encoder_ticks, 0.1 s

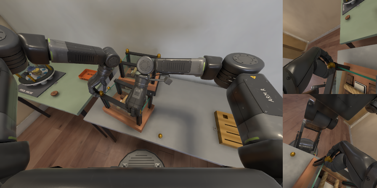R joints 90 19 -96 98 126 -77 -82, 303 11 220, 0 0 -100, -90 43 0, 17, tips 15 29 124, 21 61 125, 4 62 126, -12 56 122, -28 58 109. L joints 109 27 -125 91 103 -102 158, 431 236 216, -15 -4 -99, 26 -97 0, 17, tips 15 -28 124, 21 -60 125, 4 -62 125, -12 -55 122, -28 -57 109. Torso joints 369. Base. Head 0 51. Camera 70 1 654, 62 0 -79, 0 -100 0
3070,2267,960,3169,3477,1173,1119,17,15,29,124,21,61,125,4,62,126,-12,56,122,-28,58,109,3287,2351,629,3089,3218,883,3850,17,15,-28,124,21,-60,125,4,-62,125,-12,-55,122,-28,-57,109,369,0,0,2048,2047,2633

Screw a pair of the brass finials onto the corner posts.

3066,2267,958,3168,3473,1174,1118,2,15,42,121,21,54,123,4,55,123,-12,56,122,-28,58,109,3287,2351,630,3088,3218,883,3849,3,16,-42,120,20,-52,122,5,-56,122,-12,-55,122,-28,-57,109,369,0,0,2048,2048,2633
